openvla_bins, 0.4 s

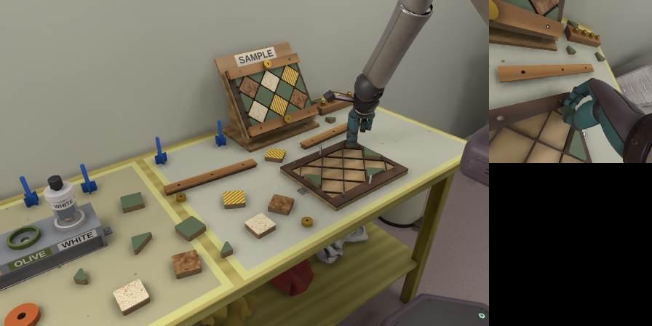R 342 -68 1161, 2 89 45, 20 -45 87, 13, tips 15 30 125, 24 58 125, 6 58 125, -10 43 56, -22 42 51. Base. Camera 610, -4 -84 -53

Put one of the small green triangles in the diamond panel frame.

128 128 127 132 129 126 1 128 128 128 128 128 128 128 128 128 128 128 128 128 128 128 128 128 128
